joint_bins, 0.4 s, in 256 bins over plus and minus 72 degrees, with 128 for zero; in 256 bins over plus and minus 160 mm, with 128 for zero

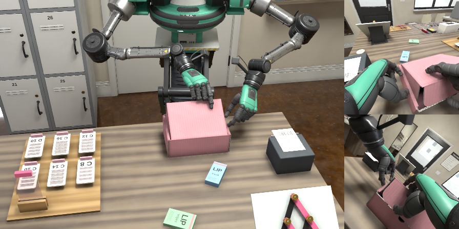R joints 55 33 -77 119 4 -60 64, 463 65 119, 38 22 -90, 79 43 44, 36, tips 15 18 124, 13 95 124, 6 44 73, -10 41 65, -22 39 58. L joints 42 63 -55 114 46 -39 75, 509 148 89, 9 -57 -81, -99 -14 -2, 24, tips 15 -22 124, 16 -77 125, 6 -44 72, -10 -40 63, -21 -39 57. Torso joints 309. Base. Camera 1627 -25 937, -80 -2 -60, -3 100 0

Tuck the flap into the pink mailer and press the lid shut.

123 128 126 126 122 131 130 62 128 128 128 128 128 128 128 128 126 128 128 126 129 129 127 120 137 134 137 106 131 141 12 128 122 127 128 134 127 129 128 124 127 128 125 128 127 126 128 128 128 128
